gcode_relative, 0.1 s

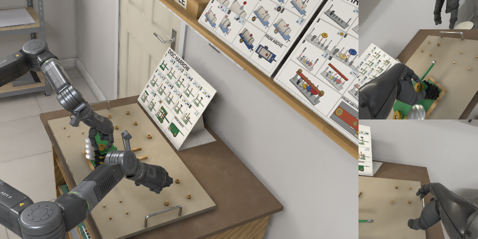R 563 -304 162, 14 40 -91, 94 -34 0, 69, tips 15 5 124, 24 89 125, 6 89 125, -10 41 66, -21 39 60. L 483 -55 151, -1 1 -100, -94 35 1, 10, tips 17 -29 124, 16 -64 125, 7 -44 68, -10 -40 61, -21 -40 54. Base. Camera 64 -1255 1157, 43 71 -56, 88 -46 9

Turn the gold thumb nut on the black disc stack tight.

T1 G91 G1 X0.0 Y0.0 Z0.0 A0.0 B0.0 C0.0 S69.5
T2 G91 G1 X0.1 Y0.5 Z-0.2 A-0.1 B0.4 C-9.7 S0.0
T2 M100 (little) -0.3 -0.8 -1.2
